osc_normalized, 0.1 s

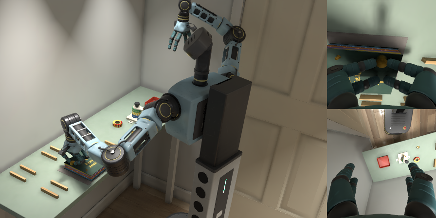R 406 -268 415, 0 0 -100, 0 100 0, 112, tips 19 -66 131, 19 66 131, -19 66 131, -19 -66 131. L 341 457 30, 3 -9 -100, 95 30 0, 16, tips 19 16 108, 19 -16 108, -19 -10 105, -19 11 106. Base. Camera -856 1265 1104, 58 -66 -48, -72 -69 8

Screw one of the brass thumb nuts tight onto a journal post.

[0.000, 0.000, 0.000, 0.000, 0.000, 0.000, -1.00, 0.000, 0.000, 0.000, 0.000, 0.000, 0.000, 0.000, 0.000, 0.000, 0.000, 0.000, 0.000, -0.026, 0.005, -0.001, 0.003, 0.005, -0.333, 0.98, 0.000, 0.000, 0.000, 0.000, 0.000, 0.000, 0.000, 0.000, 0.000, 0.000, 0.000, 0.000, 0.000, 0.000, 0.000]
